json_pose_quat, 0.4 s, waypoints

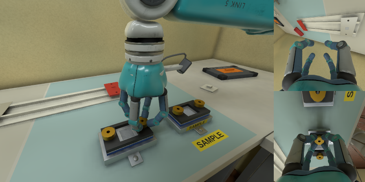R 356 -42 47, 0 0 -100, -88 47 0, 19, tips 0 -16 122, 16 0 122, 0 16 122, -16 0 122. L 419 307 182, 52 -46 -72, -56 45 -69, 41, tips 0 28 123, 27 0 123, 0 -27 123, -27 0 123. Base. Head -6 29. Camera 167 -10 222, 87 -10 -48, -11 -99 0
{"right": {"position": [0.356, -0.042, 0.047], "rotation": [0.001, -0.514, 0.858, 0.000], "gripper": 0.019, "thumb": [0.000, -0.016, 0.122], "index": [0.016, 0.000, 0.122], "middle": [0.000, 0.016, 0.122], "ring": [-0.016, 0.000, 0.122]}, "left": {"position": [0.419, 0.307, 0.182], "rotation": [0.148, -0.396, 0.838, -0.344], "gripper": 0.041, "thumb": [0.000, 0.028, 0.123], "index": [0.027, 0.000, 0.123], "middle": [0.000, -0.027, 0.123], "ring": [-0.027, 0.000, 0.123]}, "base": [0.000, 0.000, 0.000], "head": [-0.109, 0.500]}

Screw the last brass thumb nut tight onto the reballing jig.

{"right": {"rotation": [0.002, -0.494, 0.870, 0.002], "gripper": 0.005, "thumb": [0.000, -0.002, 0.114], "index": [-0.004, 0.000, 0.110], "middle": [0.000, -0.005, 0.109], "ring": [0.006, 0.000, 0.109]}, "left": {"position": [0.418, 0.307, 0.183], "thumb": [0.000, 0.027, 0.123], "middle": [0.000, -0.028, 0.123]}}
